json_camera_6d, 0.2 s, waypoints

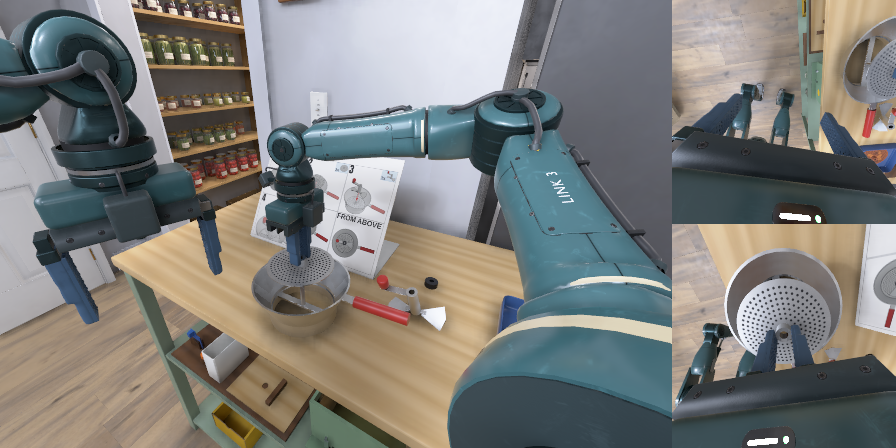R -69 59 547, 1 88 47, 50 -41 76, 21. L -194 64 310, 0 88 47, 78 -29 56, 110. Base. Camera 453, 0 -88 -47
{"right": {"position": [-0.069, 0.059, 0.547], "rotation": [-0.865, -0.230, 0.446, 0.502, -0.407, 0.763], "gripper": 0.021}, "left": {"position": [-0.194, 0.064, 0.310], "rotation": [-0.629, -0.364, 0.687, 0.777, -0.295, 0.556], "gripper": 0.110}, "base": [0.000, 0.000, 0.000]}

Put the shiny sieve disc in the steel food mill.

{"right": {"position": [-0.069, 0.063, 0.550], "rotation": [-0.865, -0.230, 0.447, 0.502, -0.408, 0.763], "gripper": 0.000}, "left": {"position": [-0.194, 0.064, 0.310], "rotation": [-0.629, -0.364, 0.687, 0.777, -0.295, 0.556], "gripper": 0.110}, "base": [0.000, 0.000, 0.000]}
